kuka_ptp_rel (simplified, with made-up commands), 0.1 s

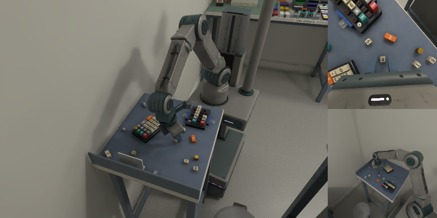R joints 21 30 25 91 -3 77 -147, 534 4 881, -27 15 -95, 50 87 -1, 27. Torso joints 363. Base. Camera 1063 278 1563, -63 -40 -66, -50 87 -4

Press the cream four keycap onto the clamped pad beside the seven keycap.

PTP_REL {A1 0.00, A2 0.14, A3 -0.02, A4 0.27, A5 -0.06, A6 -0.41, A7 -0.01}
